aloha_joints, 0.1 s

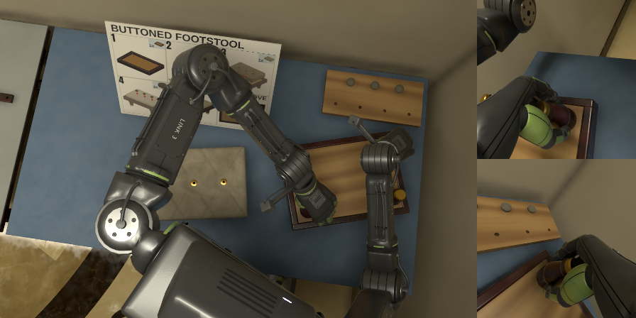R joints 32 14 -37 93 -1 -90 57, 548 -140 81, 0 0 -100, 92 -39 0, 36, tips 15 22 124, 21 73 126, 4 73 126, -12 67 122, -27 69 109. L joints 89 14 -123 111 75 -23 1, 294 -65 81, 0 1 -100, 17 99 1, 38, tips 16 -21 124, 21 -73 125, 3 -74 125, -12 -68 122, -28 -70 109. Torso joints 452. Base. Camera 129 47 1236, 15 10 -98, 55 -83 0
[1.545, 0.253, -2.150, 1.930, 1.301, -0.404, 0.024, 0.40, 0.016, -0.021, 0.124, 0.021, -0.073, 0.125, 0.003, -0.074, 0.125, -0.012, -0.068, 0.122, -0.028, -0.070, 0.109, 0.560, 0.246, -0.652, 1.616, -0.021, -1.572, 0.989, 0.38, 0.015, 0.022, 0.124, 0.021, 0.073, 0.126, 0.004, 0.073, 0.126, -0.012, 0.067, 0.122, -0.027, 0.069, 0.109, 0.452, 0.000, 0.000, 0.000]

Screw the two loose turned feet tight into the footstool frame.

[1.514, 0.243, -2.095, 1.838, 1.733, -0.488, -0.572, 0.24, 0.016, -0.036, 0.121, 0.021, -0.064, 0.123, 0.004, -0.068, 0.123, -0.012, -0.067, 0.122, -0.028, -0.070, 0.109, 0.578, 0.169, -0.646, 1.553, -0.142, -1.681, 1.142, 0.22, 0.015, 0.031, 0.123, 0.021, 0.066, 0.124, 0.004, 0.069, 0.125, -0.012, 0.067, 0.122, -0.027, 0.069, 0.109, 0.453, 0.000, 0.000, 0.000]
